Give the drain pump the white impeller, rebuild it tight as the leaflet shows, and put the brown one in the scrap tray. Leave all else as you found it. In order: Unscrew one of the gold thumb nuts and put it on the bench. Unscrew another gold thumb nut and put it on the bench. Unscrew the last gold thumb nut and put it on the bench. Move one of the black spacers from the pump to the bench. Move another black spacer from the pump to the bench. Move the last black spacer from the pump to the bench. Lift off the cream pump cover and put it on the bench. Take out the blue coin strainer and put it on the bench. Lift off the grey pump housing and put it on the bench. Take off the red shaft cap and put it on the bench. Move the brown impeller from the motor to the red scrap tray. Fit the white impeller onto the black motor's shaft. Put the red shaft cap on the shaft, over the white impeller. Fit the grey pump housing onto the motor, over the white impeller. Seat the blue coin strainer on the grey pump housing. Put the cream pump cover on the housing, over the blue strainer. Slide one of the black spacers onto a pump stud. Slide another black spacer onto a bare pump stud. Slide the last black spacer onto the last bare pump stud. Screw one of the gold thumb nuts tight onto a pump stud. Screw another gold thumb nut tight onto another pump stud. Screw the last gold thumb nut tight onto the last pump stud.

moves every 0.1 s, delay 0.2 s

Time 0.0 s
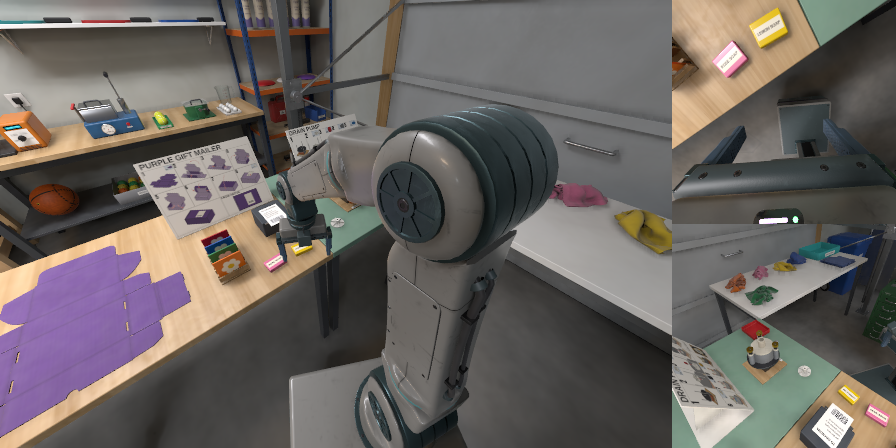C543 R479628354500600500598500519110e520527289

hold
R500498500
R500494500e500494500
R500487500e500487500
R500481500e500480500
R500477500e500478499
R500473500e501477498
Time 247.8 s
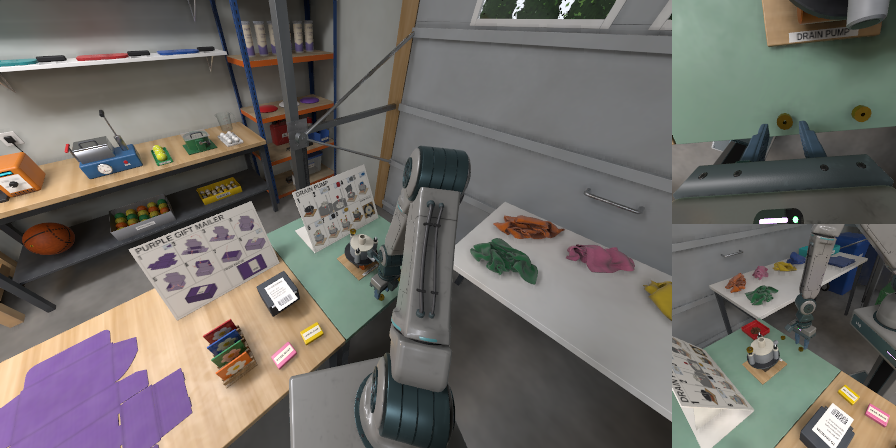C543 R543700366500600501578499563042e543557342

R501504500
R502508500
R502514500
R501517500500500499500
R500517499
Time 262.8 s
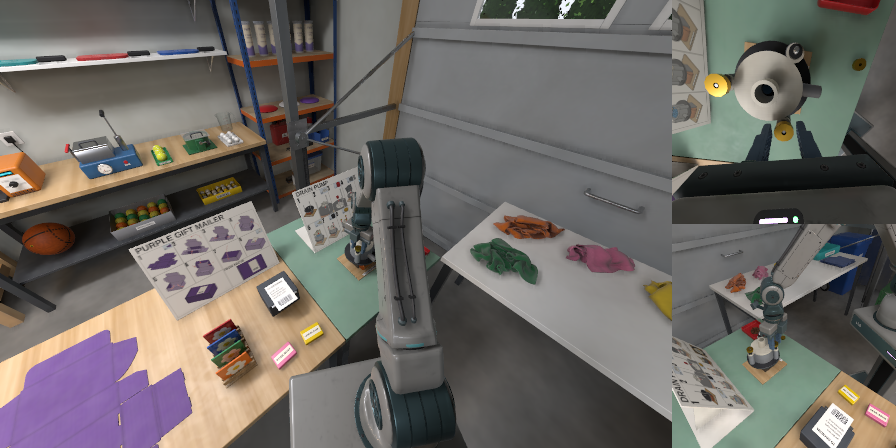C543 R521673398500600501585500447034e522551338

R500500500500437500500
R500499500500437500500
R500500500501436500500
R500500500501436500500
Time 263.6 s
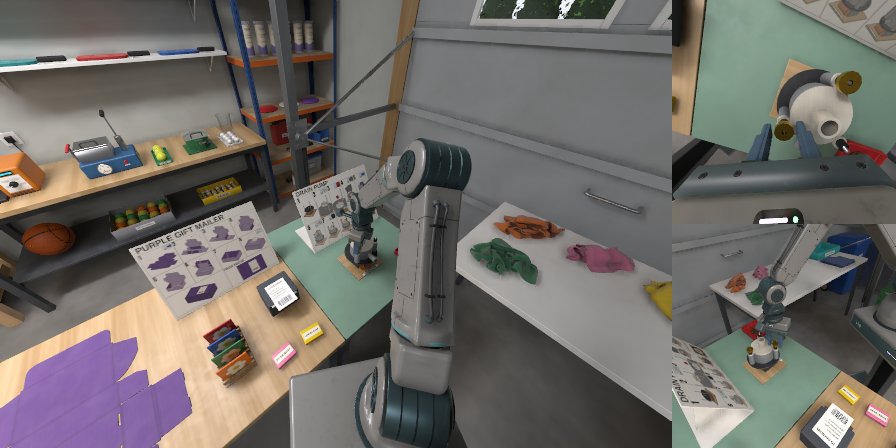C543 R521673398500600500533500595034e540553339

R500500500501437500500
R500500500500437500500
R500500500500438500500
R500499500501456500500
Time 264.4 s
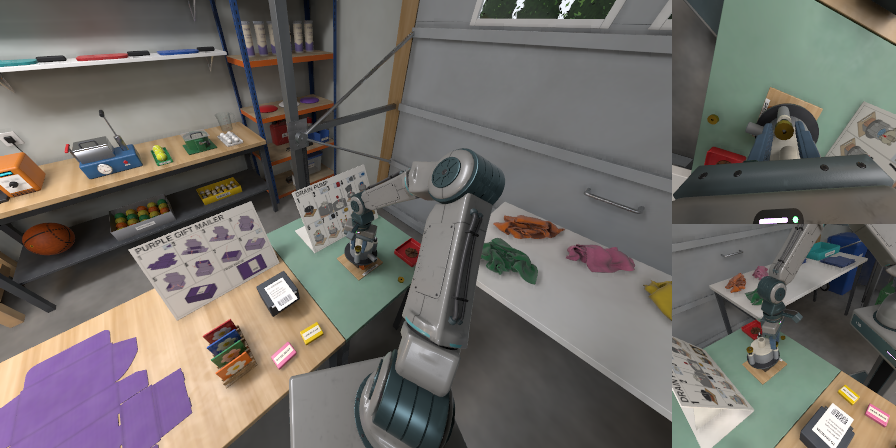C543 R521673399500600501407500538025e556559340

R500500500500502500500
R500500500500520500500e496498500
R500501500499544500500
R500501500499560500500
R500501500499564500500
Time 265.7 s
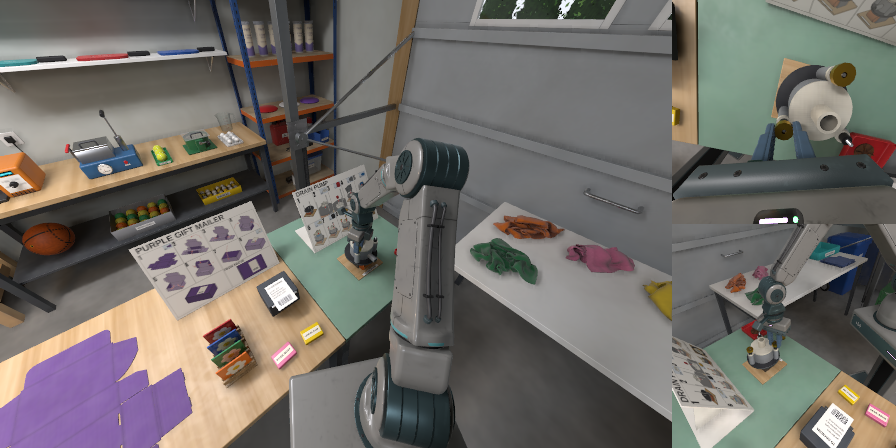C543 R521673399500600501562499578024e537552339

R500502500499563500500
R500502500499563501500
R500502500500564501500
R501502500500564500500
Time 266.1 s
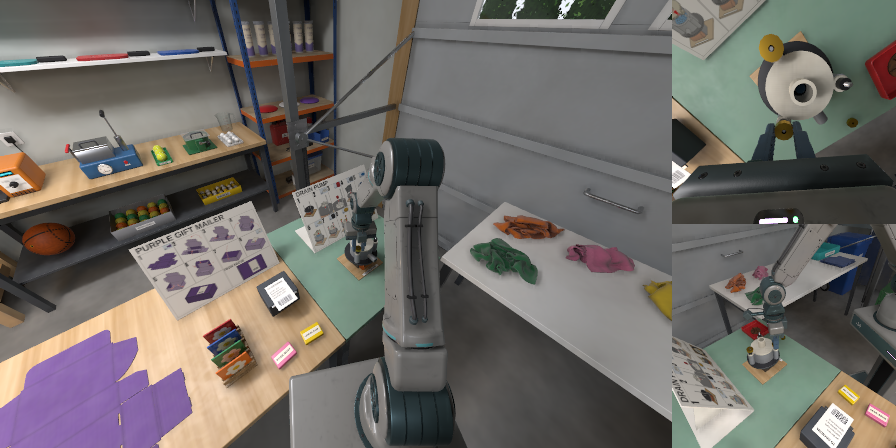C543 R521673399500600501600500500024e527551338

R501502500500564500500
R501502500500564500500
R501502500500564500500e481504500
R501502500500563500500
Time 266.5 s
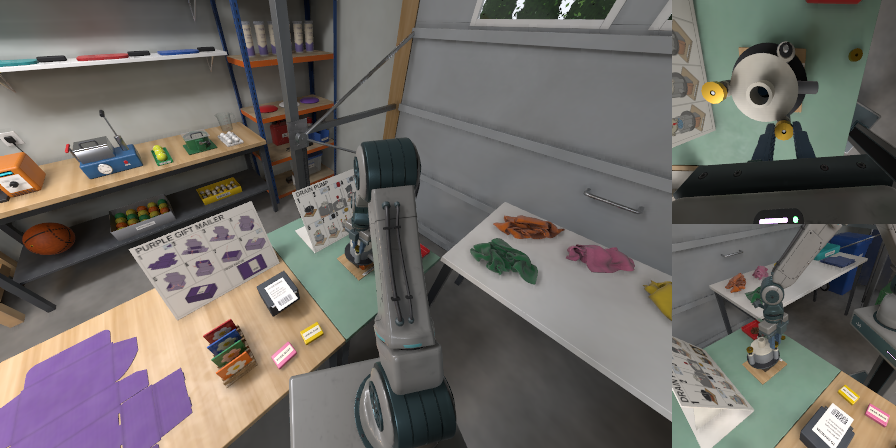C543 R521673399500600501563500422024e518551337

R501502500500563500500
R501502500500564500500
R501502500500564500500
R501502500500562500500
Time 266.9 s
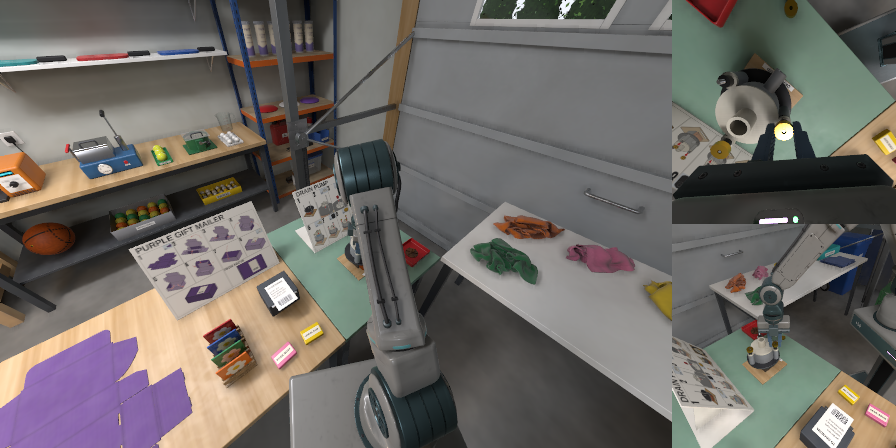C543 R521673399500600501479501402024e510553337

R501502500500543500500
R501502500500520500500
hold
hold
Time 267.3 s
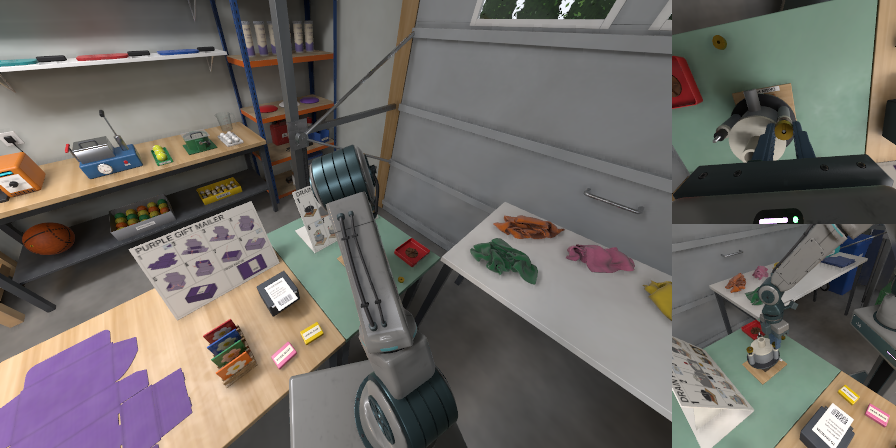C543 R521673399500600500415500447024e501556336

R500500500500500500500
hold
hold
hold
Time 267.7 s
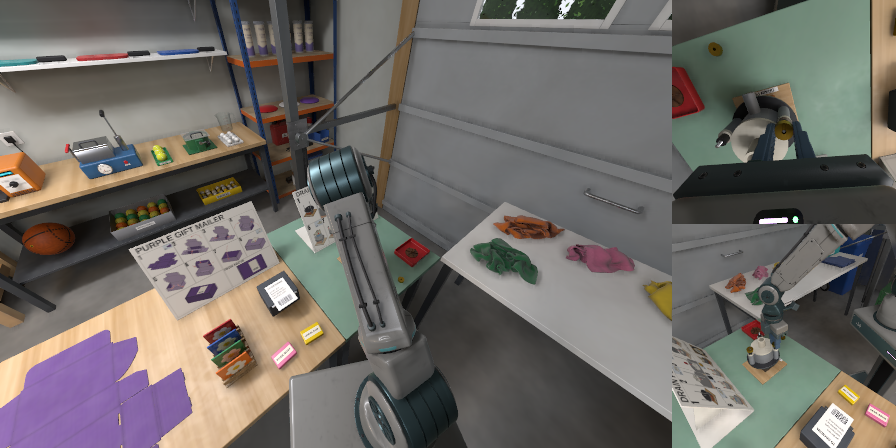C543 R521673399500600500413500452024e500556336

R500500500500499500510
hold
R500500500500500500500
hold
hold
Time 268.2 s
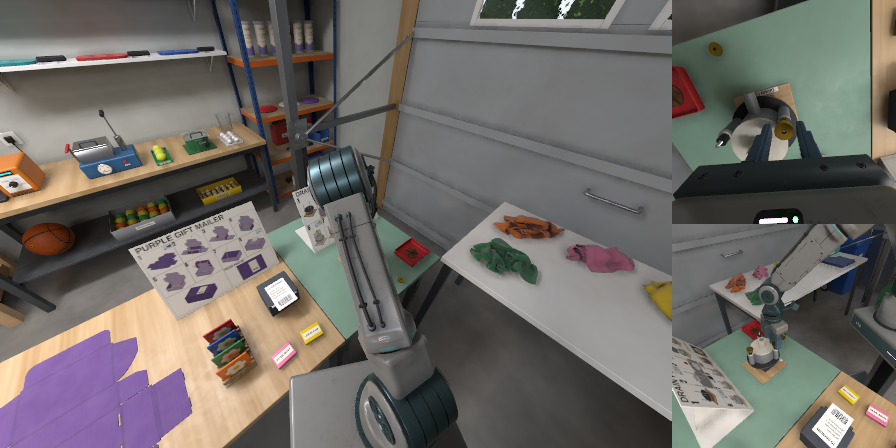C543 R521673399500600500413500451034e500556336

R501501500500484500500
R501502499500460500500
R501502499500442500500
R501500500500436500500
R500499500500436500500
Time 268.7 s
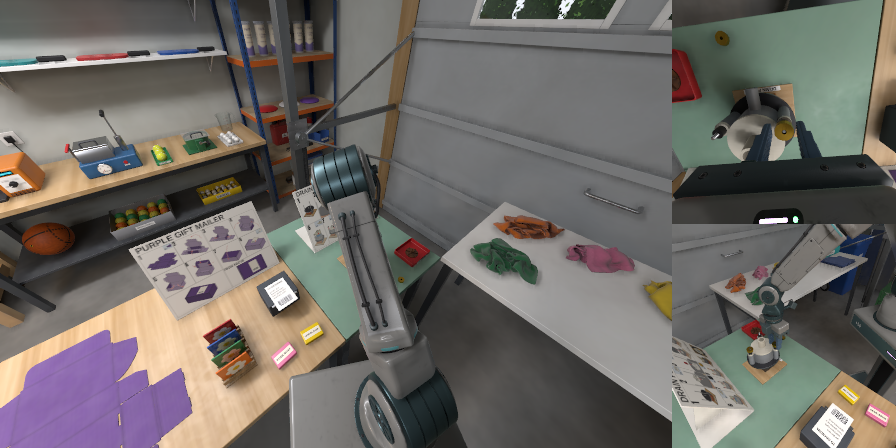C543 R521673399500600500427501432034e503555337

R500500500500436500500
R500500500500436500500
R500500500500437500500
R500500500500437500500
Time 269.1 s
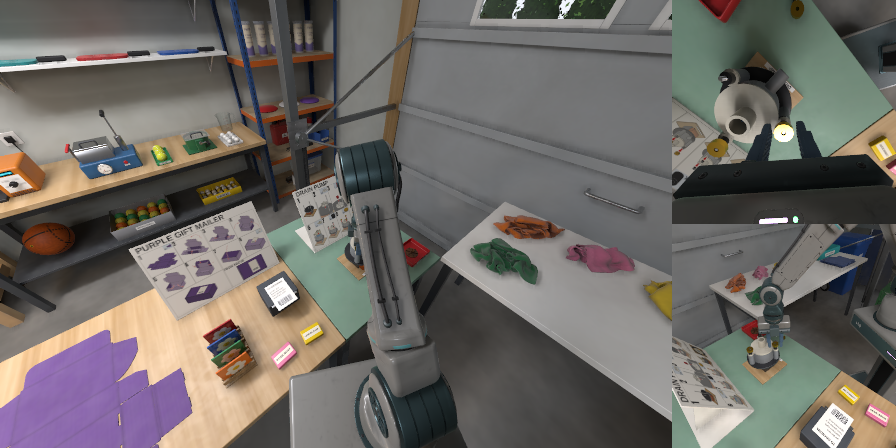C543 R521673398500600501508500400034e512552337

R500500500500436500500
R500499500500436500500
R500499500500437500500
R500500500500437500500
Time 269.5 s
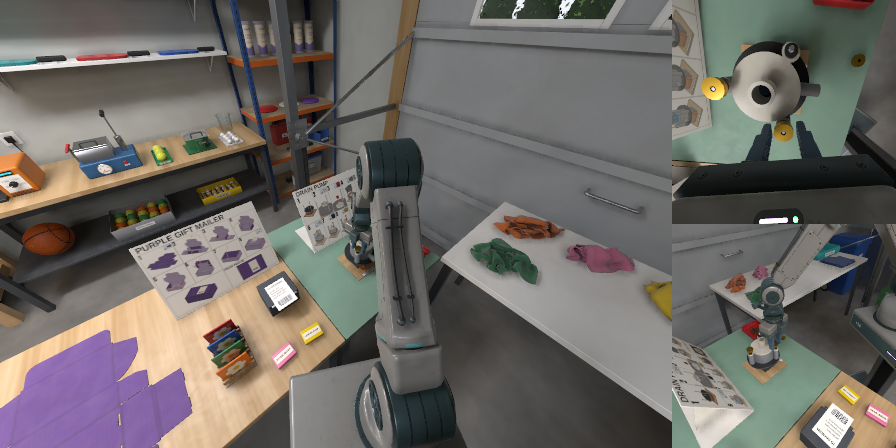C543 R521673398500600501583500444034e522551338

R500500500500436500500
R500500500500436500500
R500500500500437500500
R500500500501437500500
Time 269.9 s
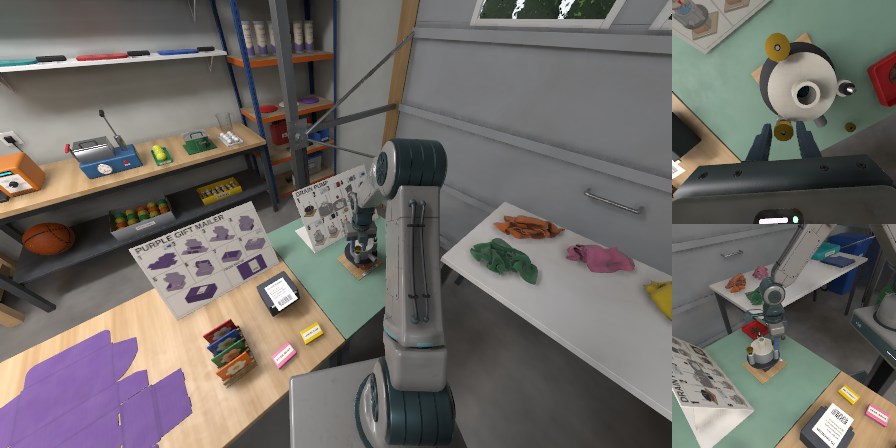C543 R521673399500600500596500529034e531552338

R500500500501436500500
R500500500501436500500
R500500500500437500500
R500500500500437499500
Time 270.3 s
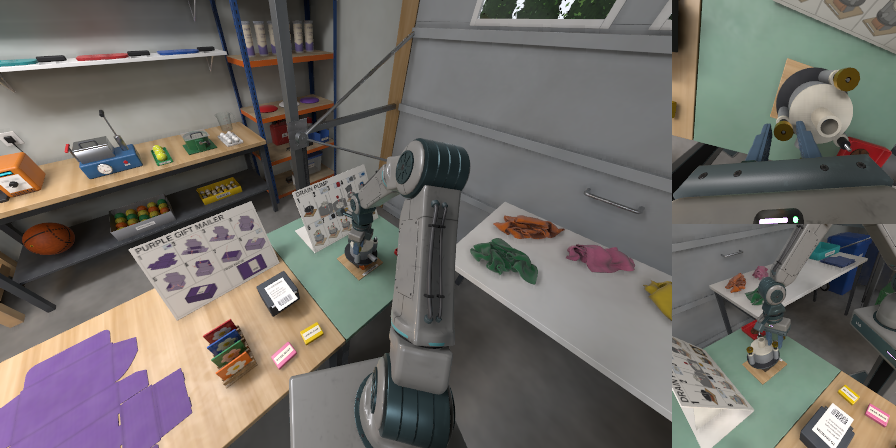C543 R521673399500600501537499593034e540553339

R500499500501436500500
R499499499501436500500
R500500499500437500500
R500500500500452500500
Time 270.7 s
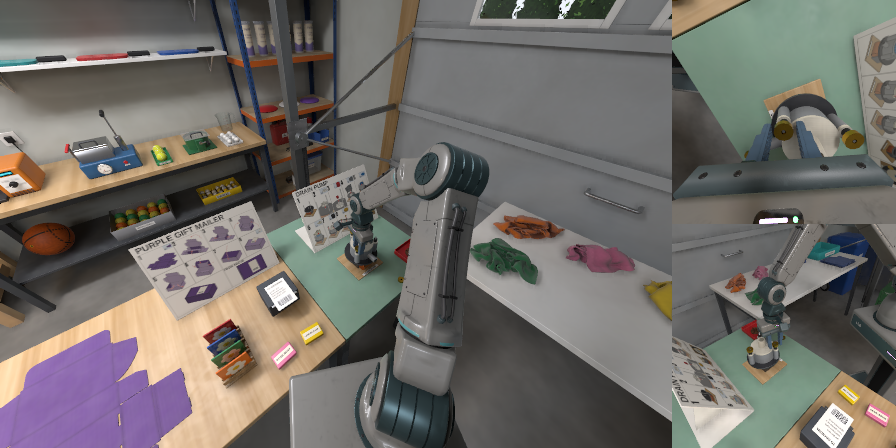C543 R521673399500600501450500587034e549556340

R500500501500476500466
hold
hold
hold
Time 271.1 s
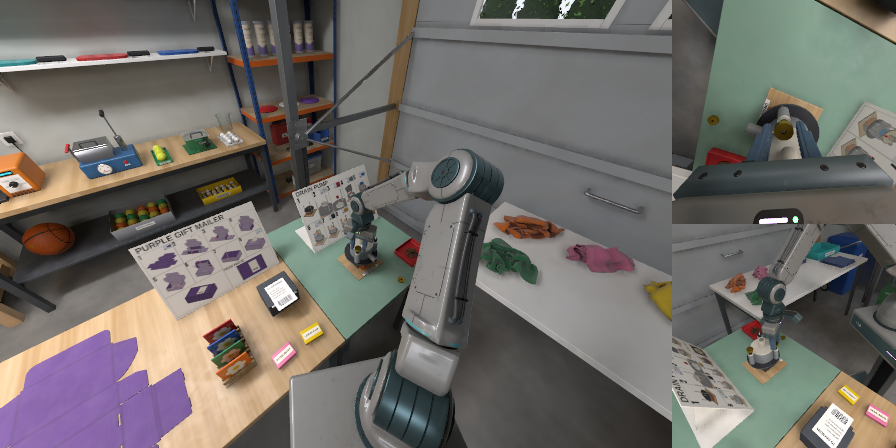C543 R521673398500600500408500538028e556559340

hold
R500500500500516500500
R500501499500540500500e489494499
R500501499500557500500
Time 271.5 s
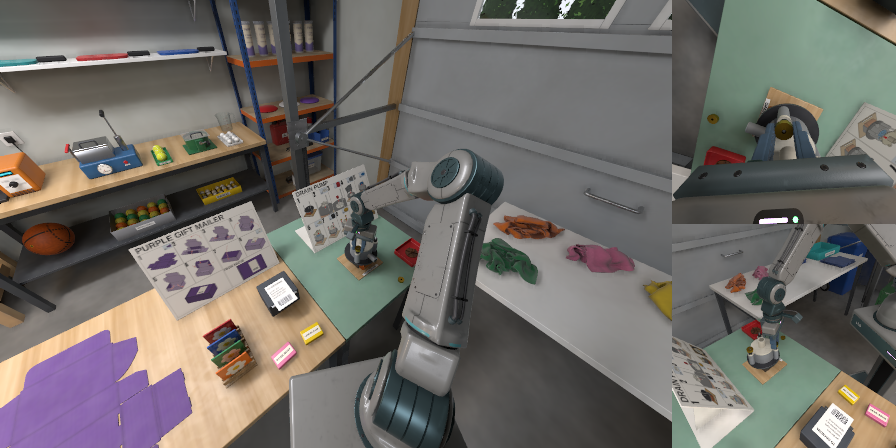C543 R521673399500600500408500539024e556559340

R500501500500563500500
R500501500500564501500
R500501500500564501500
R500501500499563500500
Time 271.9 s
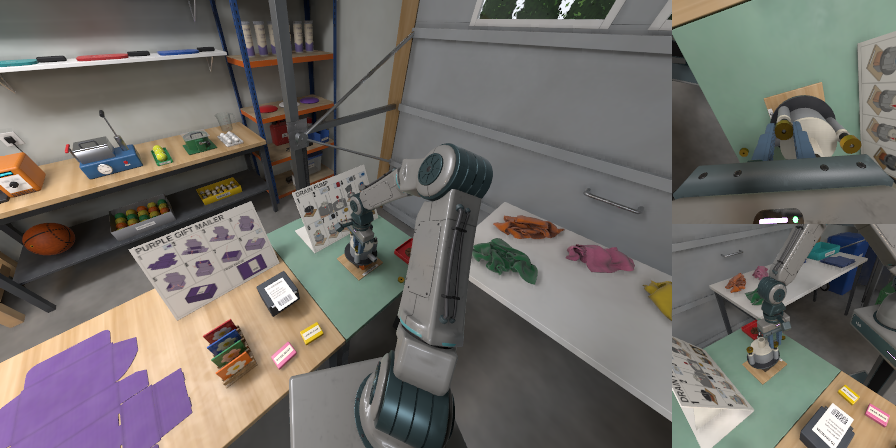C543 R521673399500600501463500593024e550556340

R500501500499563500500
R500501500499564500500
R500502500499564500500
R500502500500564500500
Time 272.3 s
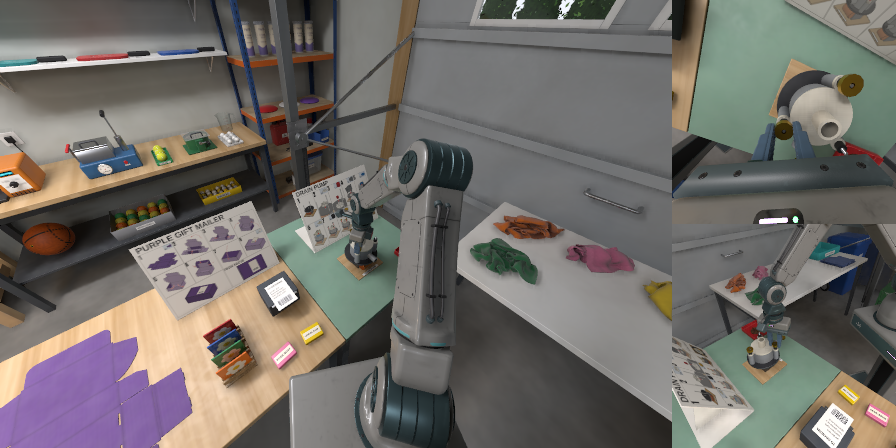C543 R521673399500600501549499587024e540553339

R500502500500564500500
R500502500500564501500
R500502500500564501500
R500502500500564501500
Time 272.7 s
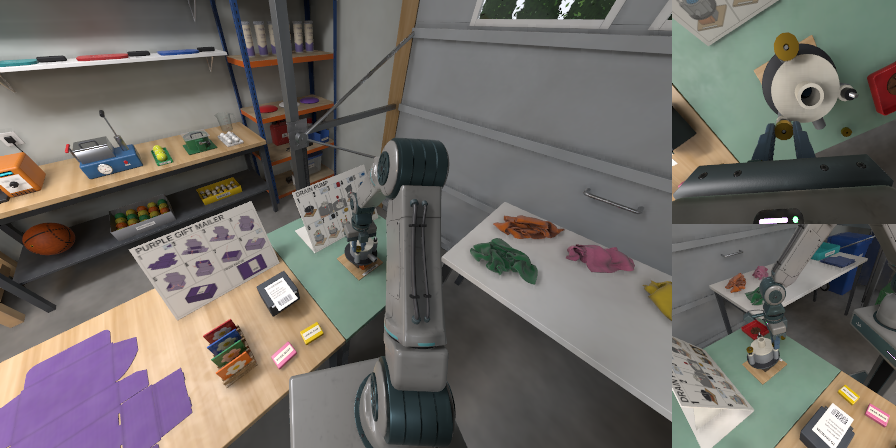C543 R521673399501600501599499516024e530551338

R500502500499563501500
R501502500499563501500
R501502500500564500500
R501502500500564500500
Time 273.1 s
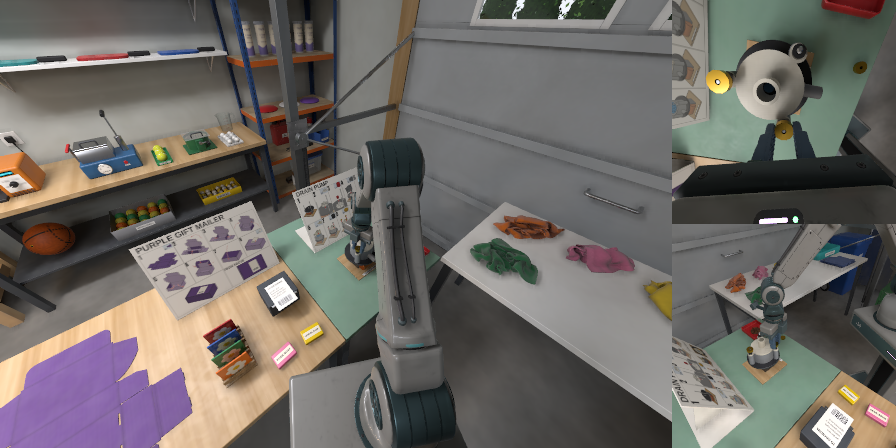C543 R521673399500600501574500433024e521551338

R501502500500564500500
R501502500500564500500e480506500
R501502500500564500500
R501502500500563500500
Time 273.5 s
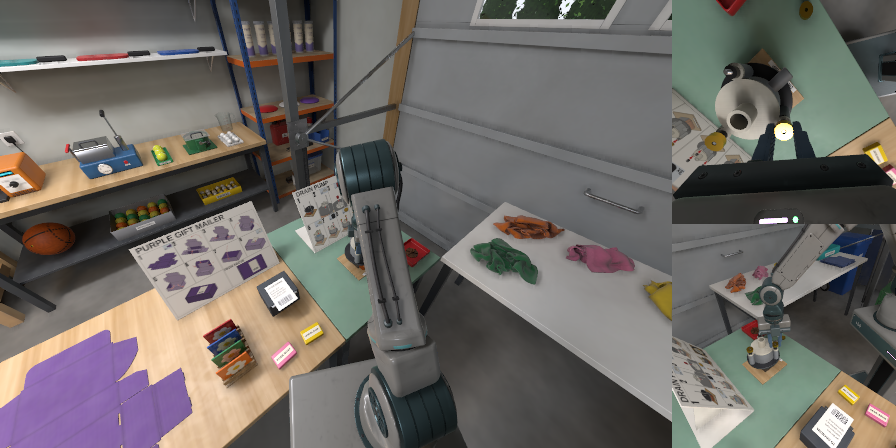C543 R521673399500600501494501400024e512552337

R501502500500563500500
R501502499500548500500
R501502499500525500500
hold
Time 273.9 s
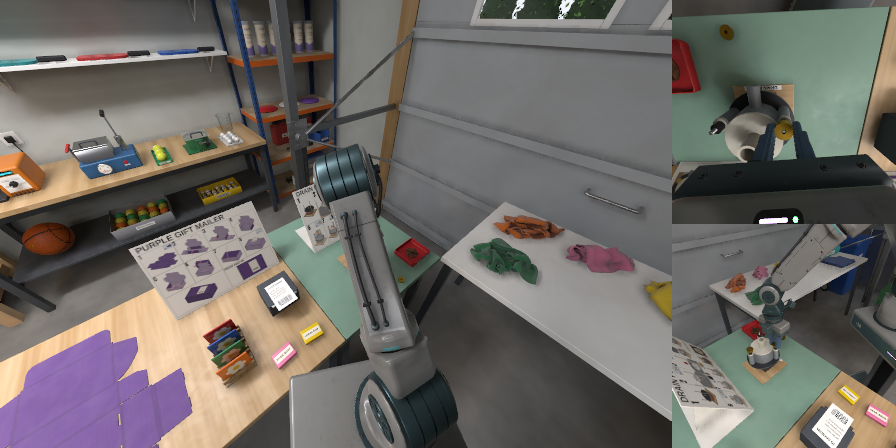C543 R521673399500600501419501441024e503555337

hold
R500500500500500500500
hold
hold
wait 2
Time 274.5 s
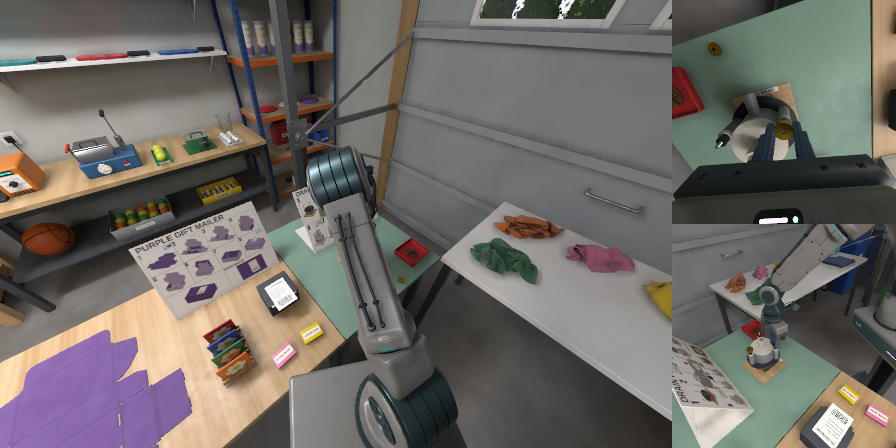C543 R521673399500600501412501452024e500556336

R500500500500500500510
hold
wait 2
R501501500500488500500
R501502499500465500500
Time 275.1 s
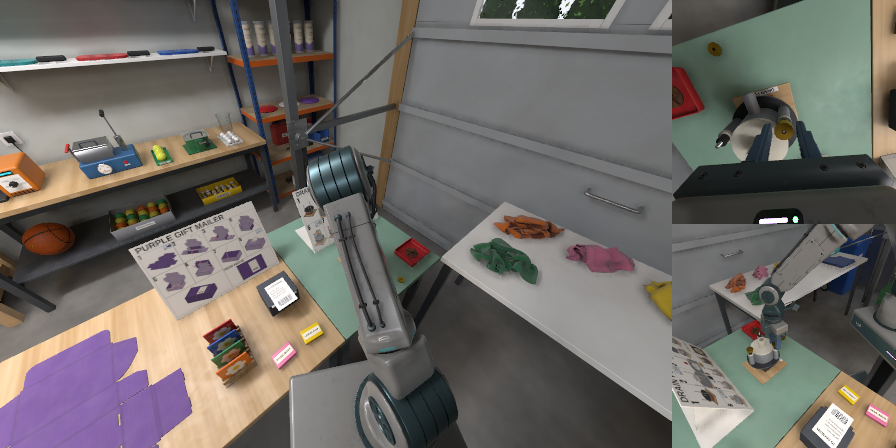C543 R521673399500600501412501452034e500556336

R501502499500446500500
R501500499500439500500
R500499500500438500500
R500500500500438500500
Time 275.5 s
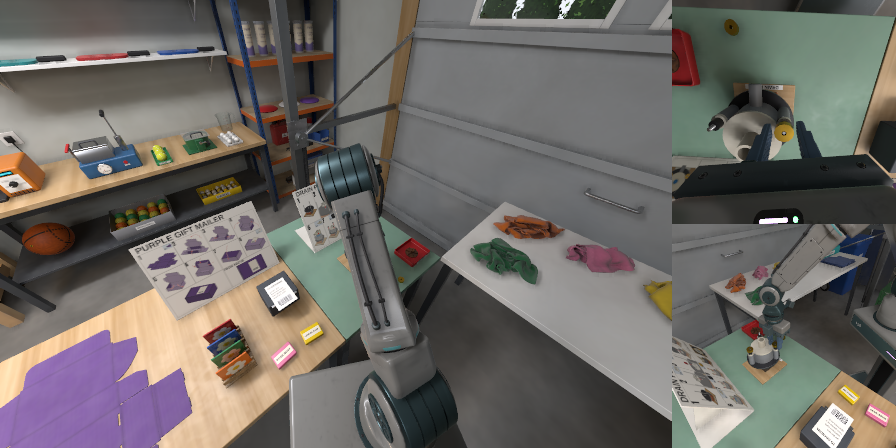C543 R521673398500600501439501421034e505554337

R500500501500438500500
R500500501500438500500
R500499500500438500500
R500500499500438500500
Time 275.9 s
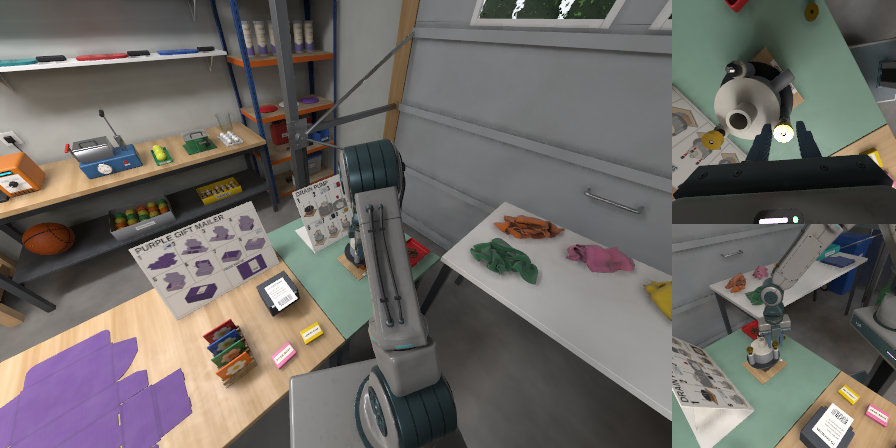C543 R521673398500600501522501402034e514552337

R500500499500438500500
R500500500500438500500
R500499501500438500500
R500500500500438500500
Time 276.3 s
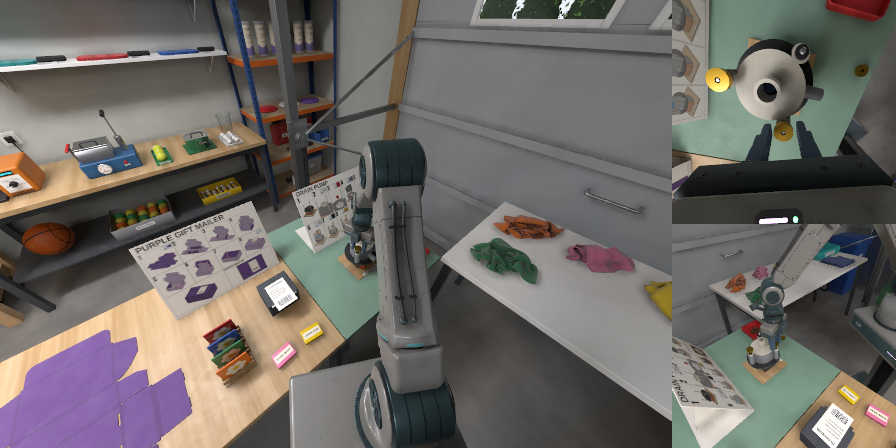C543 R521673398500600500589500454034e523551338

R500500500501438500500
R500500499501438500500
R500500500500438500500
R500500500500439499500
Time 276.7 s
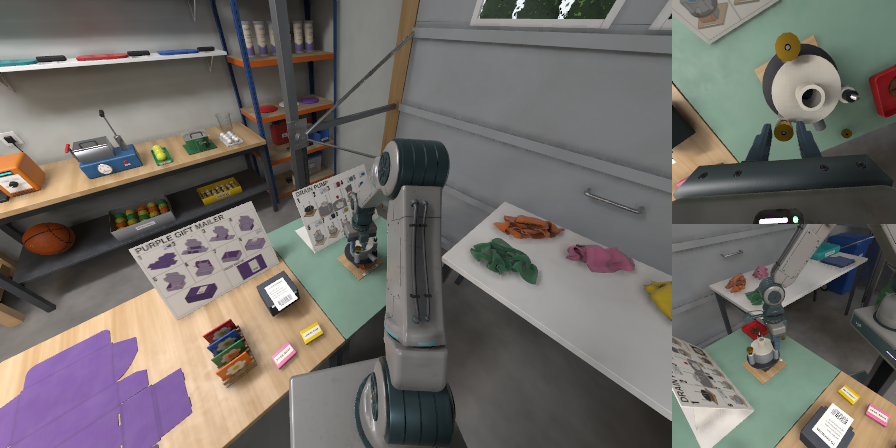C543 R521673399500600500592500539034e532552339

R500500500501450500500
R500499500501472500500
R500500500500491500466
R499500500
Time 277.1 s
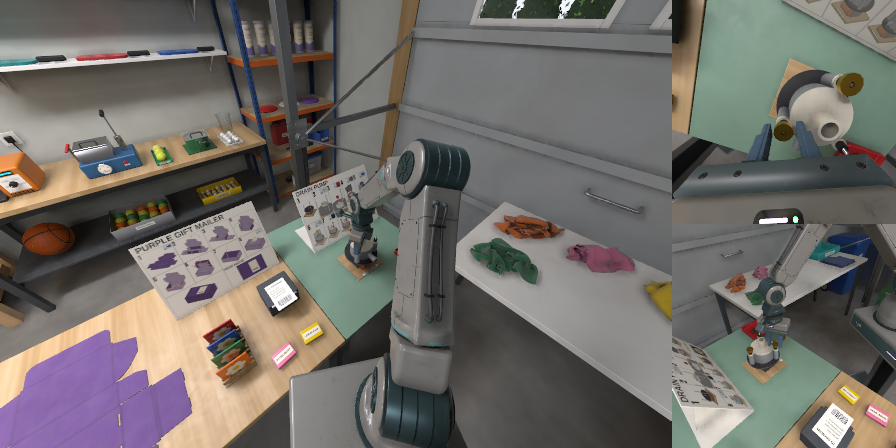C543 R521673398500600501535499594034e540553339

hold
hold
R499500500500503500500
R499500500500508500500
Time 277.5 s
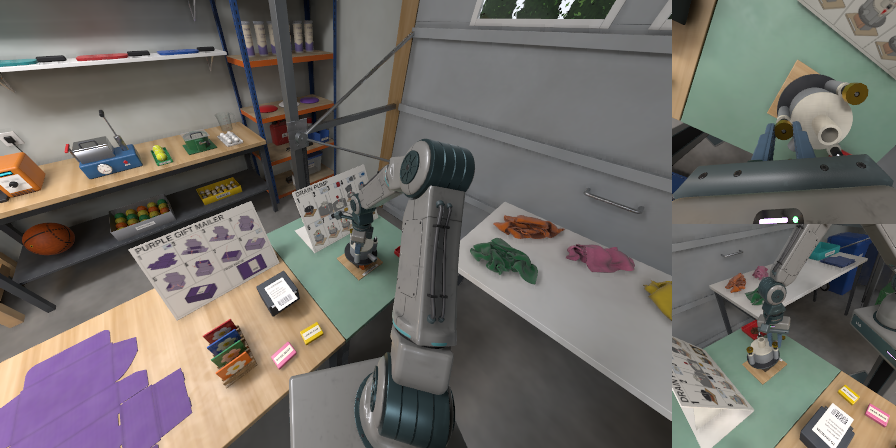C543 R521673398500600501527499596024e541553339

R499501500500516500500
R499501500500524500500
R499501500500530500500
R499501501500532500500
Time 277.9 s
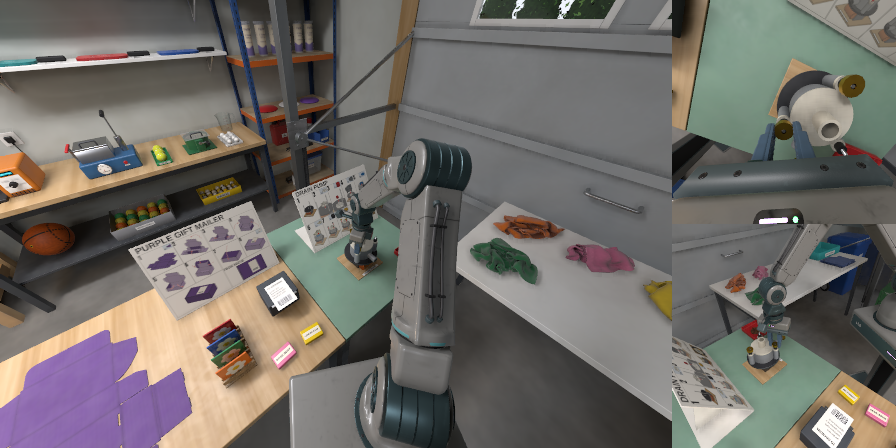C543 R521673398500600501541499591024e539553339

R499501501500533500500
R499501501500533501500
R499501501500532501500
R500501501499532501500
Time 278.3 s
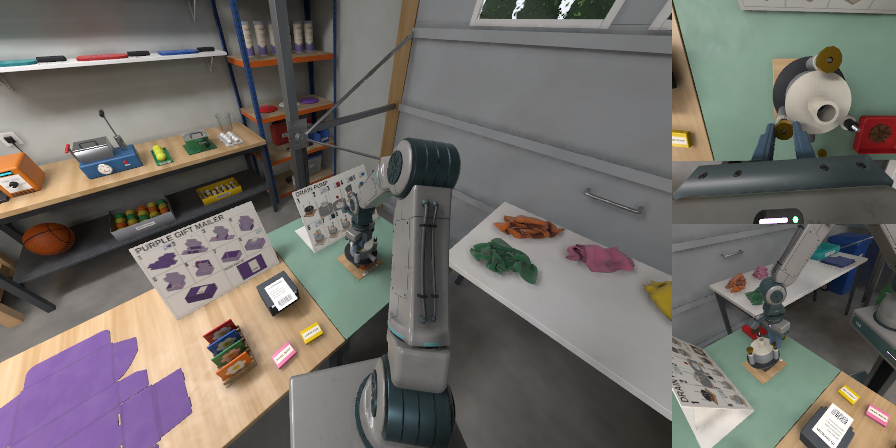C543 R521673399500600501576499565024e535552339

R500501501499533501500
R500501501500533500500
R500501501500533500500
R500501501500532500500
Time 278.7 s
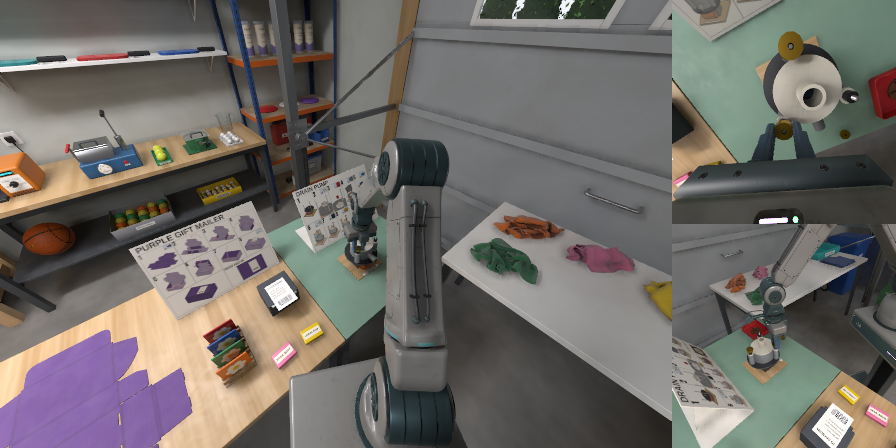C543 R521673398500600500597500526024e530551339

R500501501500532500500
R500501501500533500500e492500500
R500501501500533500500
R500501501500533500500
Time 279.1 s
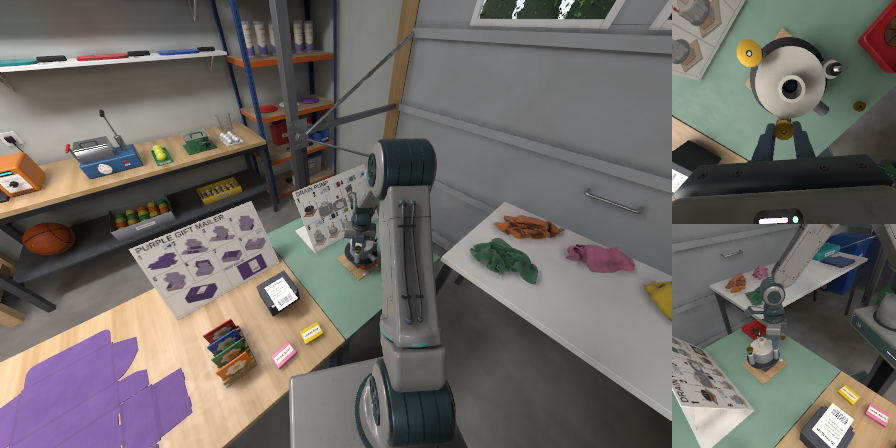C543 R521673398500600500598500482024e525551338

R501501501500533500500
R501501501500533500500
R501501501500532500500
R501501501500532500500
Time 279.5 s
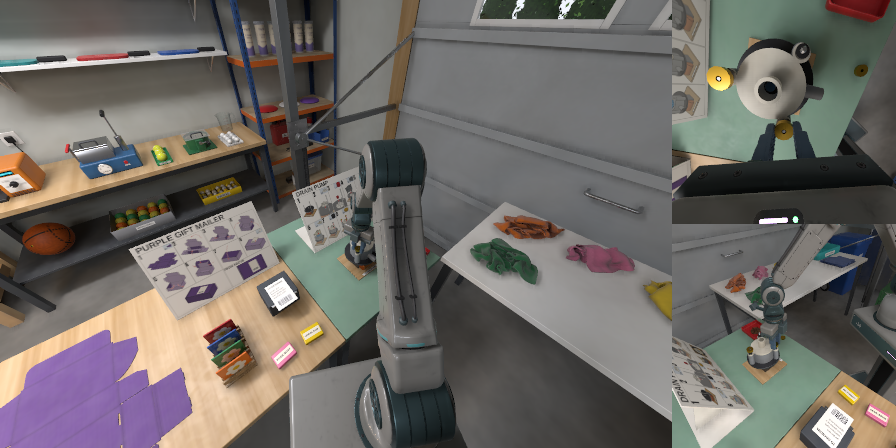C543 R521673398500600500580500440024e522551338

R501501501500533500500
R501501501500533500500
R501501500500533500500
R502501500500533500500
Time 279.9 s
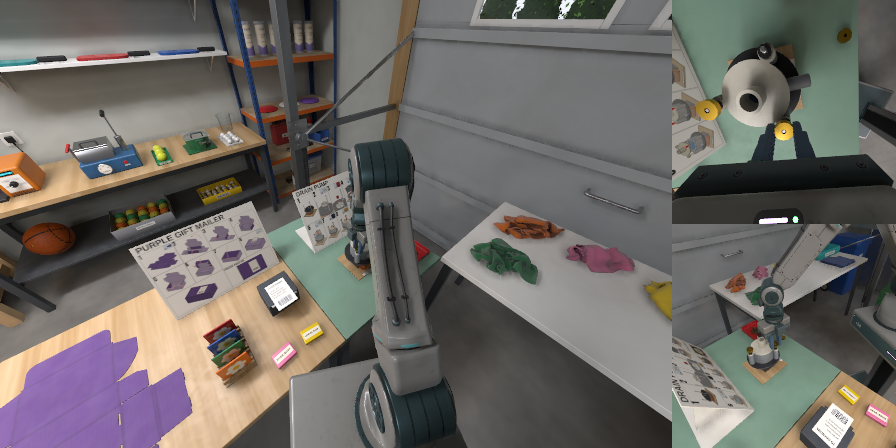C543 R521673399500600500547500412024e517552338

R502501500500533500500
R502501500500533500500
R502501500500529500500
R502501500500522500500
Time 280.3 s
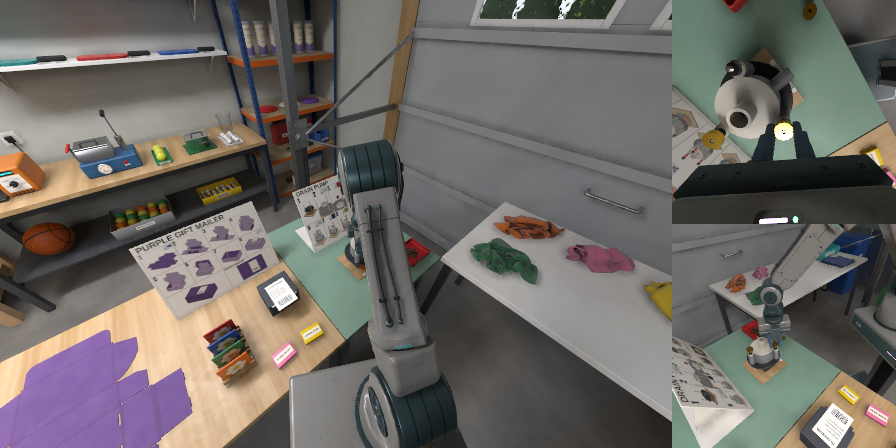C543 R521673399500600500504500400024e512553337

R500500500500497500500
hold
hold
hold
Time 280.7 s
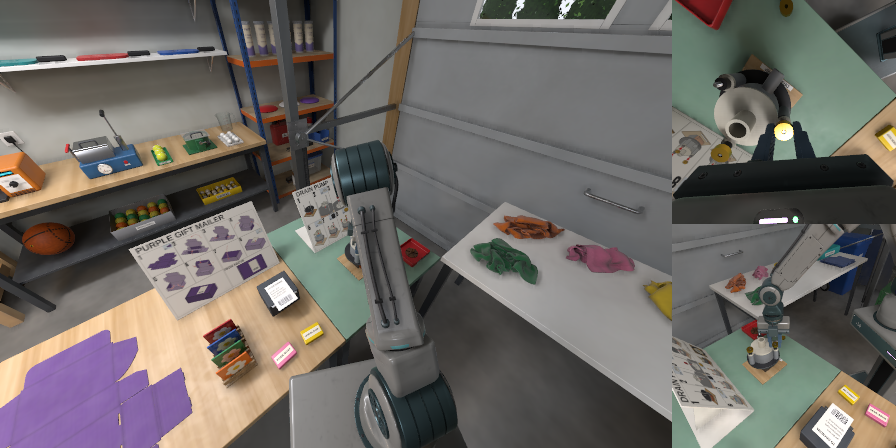C543 R521673399500600500490500401024e510553337

hold
R501500500500499500518
hold
hold
hold
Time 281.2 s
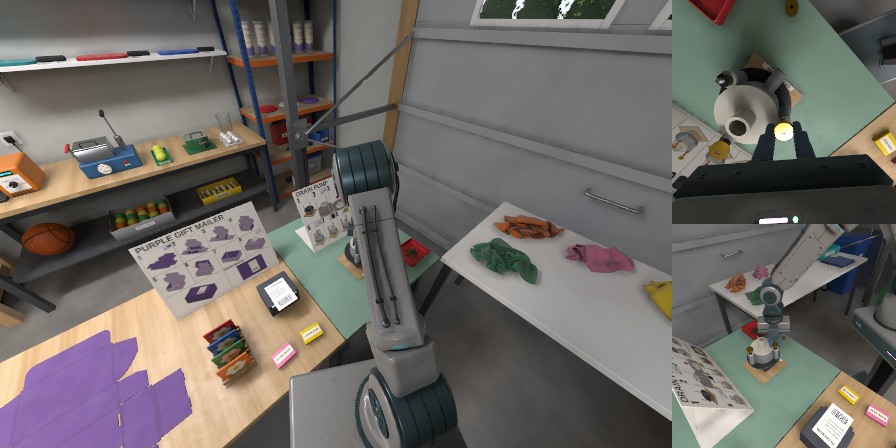C543 R521673399500600500491500400036e510553337

R500499500
R500493500
R500485500500498500500
R506478498500487500500
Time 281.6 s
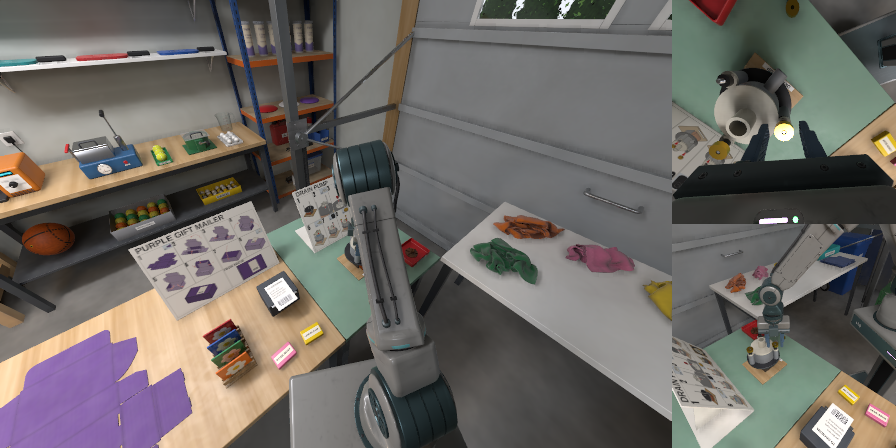C543 R521673399500600500492500400042e510553337

R515476496501472500500
R530486492501459500500
R542501489500451500500
R548516487499447500500
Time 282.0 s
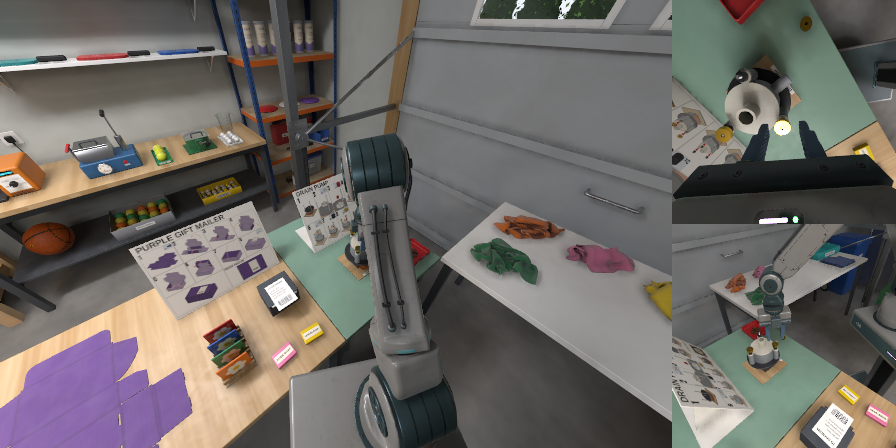C543 R525665397500600501517501402042e514548333

R548524488500445500500
R545530487500444500500
R544533487501444499500
R542536488501444499500
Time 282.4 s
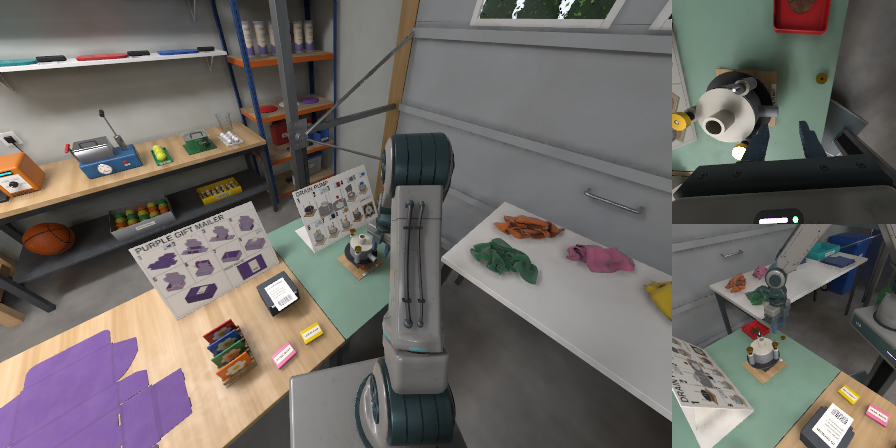C543 R544671392500600501579501439042e530547334

R539538489500444500500
R535540491500445500500
R530541492501448500500
R520534494501459499500
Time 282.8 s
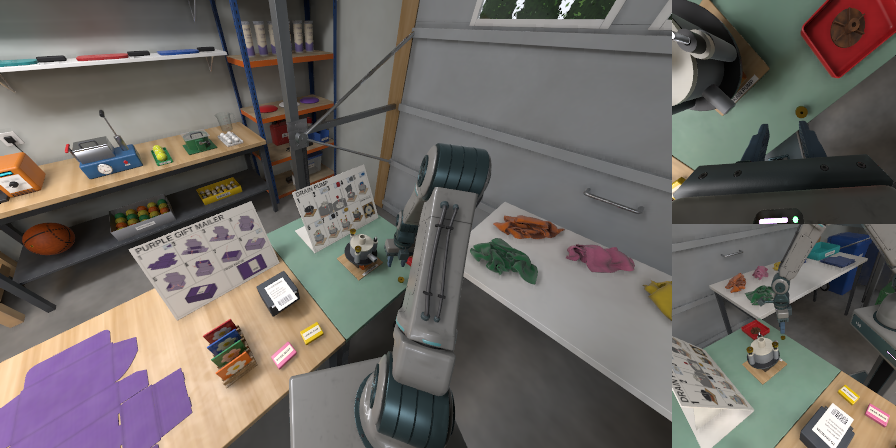C543 R560686388500600500599500514042e548554338

R510525497500472499500
R503513499500485500500
hold
hold
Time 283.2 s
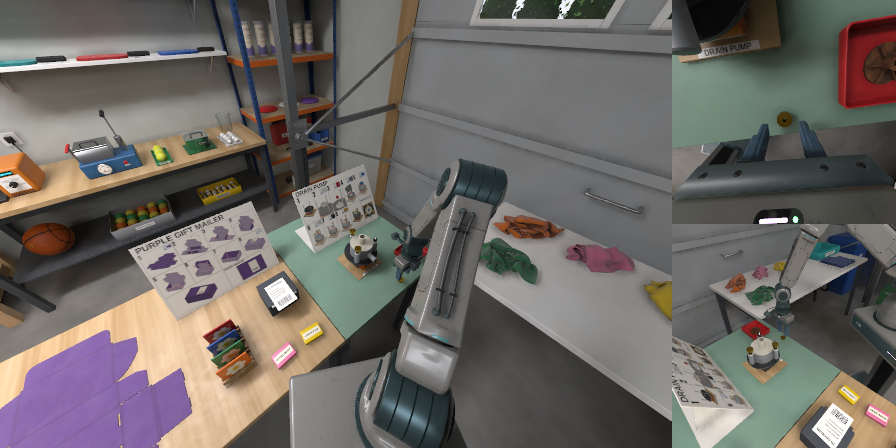C543 R567699386500600500579500561042e562564342

hold
hold
R500504500500500499500
R500509500
